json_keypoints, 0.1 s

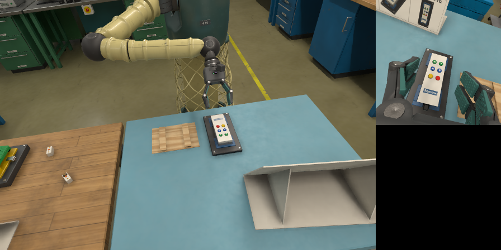R 764 -63 137, 71 -1 -71, -2 -100 0, 80. Base. Camera 1464 -233 713, -72 4 -69, 14 99 -10
{"arm": {"points": [679.1, -62.1, 222.4, 764.7, -13.2, 137.6, 762.9, -113.4, 137.2]}, "base": [0.0, 0.0, 0.000]}

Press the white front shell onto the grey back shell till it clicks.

{"arm": {"points": [659.1, -60.5, 241.7, 744.4, -11.9, 156.4, 742.4, -112.2, 156.3]}}
